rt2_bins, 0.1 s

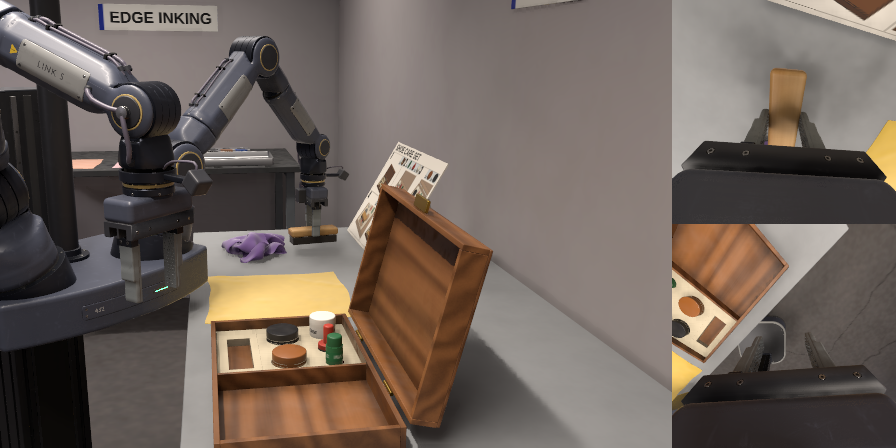R 486 -215 1073, 0 0 -100, 9 -100 0, 59. L 78 674 907, 0 0 -100, 81 -58 0, 41. Base. Camera 1170 -789 1366, -55 80 -24, 82 57 1

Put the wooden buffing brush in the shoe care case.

0 128 128 128 128 128 128 118 129 126 145 128 128 126 182 128 128 128
